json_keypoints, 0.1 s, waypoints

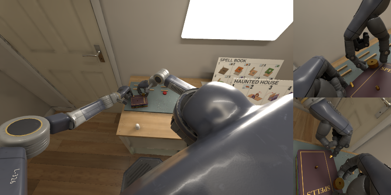R 459 -346 69, 0 0 -100, 97 26 0, 33, tips 15 23 125, 23 71 126, 6 71 125, -10 40 66, -21 40 60. L 523 -282 54, 1 -49 -87, -50 75 -43, 0, tips 21 -44 80, 18 -47 124, 6 -43 74, -10 -40 66, -22 -39 60. Base. Head -41 52. Camera 90 -52 627, 46 -41 -79, -66 -75 0
{"right": {"points": [459.2, -345.7, 189.0, 434.1, -352.4, 69.0, 484.8, -338.7, 69.1], "thumb": [15.2, 23.4, 124.6], "index": [23.3, 70.9, 125.7], "middle": [6.1, 70.9, 125.1], "ring": [-9.7, 40.4, 65.9], "little": [-21.0, 39.5, 60.1]}, "left": {"points": [521.3, -223.4, 158.8, 517.5, -274.7, 49.9, 527.6, -289.7, 58.4], "thumb": [20.7, -43.9, 80.3], "index": [17.7, -46.8, 124.2], "middle": [6.2, -43.4, 74.5], "ring": [-10.1, -40.1, 66.2], "little": [-22.4, -39.1, 59.9]}, "base": [0.0, 0.0, 0.000], "head": [-0.720, 0.902]}

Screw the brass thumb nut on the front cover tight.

{"right": {"points": [457.4, -345.5, 187.2, 438.2, -350.5, 67.2, 477.0, -340.1, 67.3], "thumb": [15.2, 30.3, 124.6], "index": [23.3, 65.1, 125.7], "middle": [6.0, 65.9, 125.1], "ring": [-9.7, 40.5, 65.6], "little": [-20.8, 39.5, 60.1]}, "left": {"points": [520.2, -223.0, 158.2, 517.1, -275.1, 49.7, 527.4, -290.1, 58.5], "thumb": [21.4, -44.9, 80.8], "index": [17.3, -48.1, 124.3], "middle": [6.5, -43.1, 74.4], "ring": [-10.2, -40.1, 66.2], "little": [-22.2, -39.0, 60.5]}, "base": [-0.4, 0.0, 0.000], "head": [-0.706, 0.901]}
